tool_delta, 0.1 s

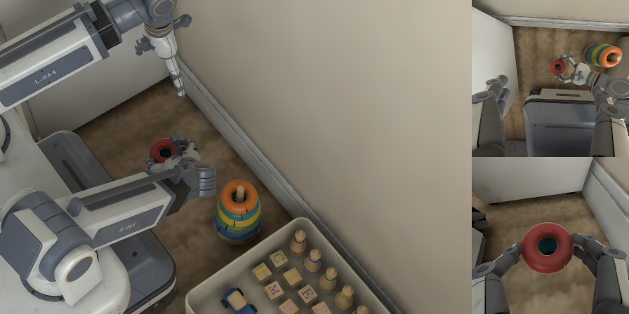R -106 1720 989, -36 66 66, 87 -1 49, 74, tips 0 -50 145, 12 39 147, -12 42 146. L -113 1435 1041, 0 100 0, 60 0 -80, 126, tips 0 75 145, 12 -74 147, -12 -74 147. Camera 1841, 3 87 50, 100 -4 0

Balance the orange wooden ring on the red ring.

R497500503500500500486t500512499i500490499m500489499 L500500500
